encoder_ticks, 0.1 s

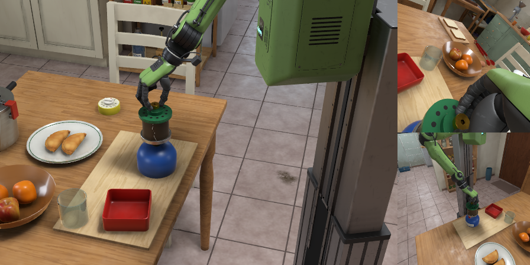R joints -55 81 104 -8 70, 311 -434 245, 0 -3 -100, 98 20 0, 19, tips 15 29 124, 24 63 125, 6 63 124, -10 43 56. Torso joints 940. Base. Camera 411 947 1086, -14 -82 -56, -99 16 1
1428,2965,3233,1954,2847,19,15,29,124,24,63,125,6,63,124,-10,43,56,940,0,0,2048

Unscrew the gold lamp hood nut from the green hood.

1431,2955,3250,1904,2891,22,15,27,124,24,65,125,6,65,124,-10,42,56,940,0,0,2048
